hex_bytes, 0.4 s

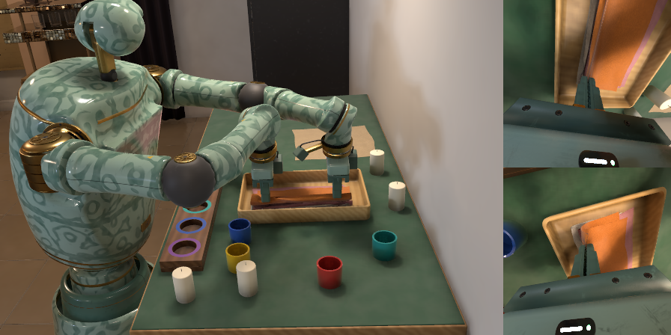R -15 617 1105, 0 98 20, 6 -20 98, 2. L 155 615 1096, 2 98 20, 8 -20 98, 2. Base. Camera 1467, -3 44 90, 100 8 0

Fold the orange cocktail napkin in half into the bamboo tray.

8037C1837800800800FBC8007B98317E97EC7F1FB6800800800
